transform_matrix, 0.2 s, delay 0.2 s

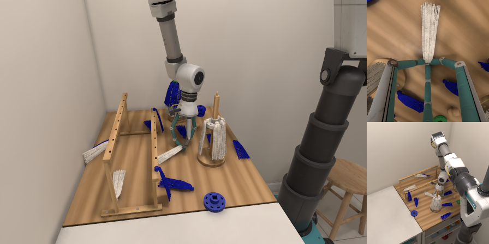R -8 -538 12, 10 -9 -99, -96 -27 -7, 8, tips 0 -12 198, 8 6 198, -8 4 197. Base. Camera 683 -514 518, -87 -3 -49, -4 100 1
matrix: 0.260 -0.961 0.095 -0.008 -0.959 -0.268 -0.091 -0.538 0.113 -0.068 -0.991 0.012; gripper: 0.008; thumb: 0.000 -0.012 0.198; index: 0.008 0.006 0.198; middle: -0.008 0.004 0.197
base: 0.000 0.000 0.000

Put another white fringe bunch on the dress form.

matrix: 0.260 -0.961 0.094 -0.009 -0.959 -0.269 -0.092 -0.536 0.113 -0.067 -0.991 0.025; gripper: 0.000; thumb: 0.000 -0.008 0.197; index: 0.003 0.001 0.196; middle: -0.003 0.002 0.196
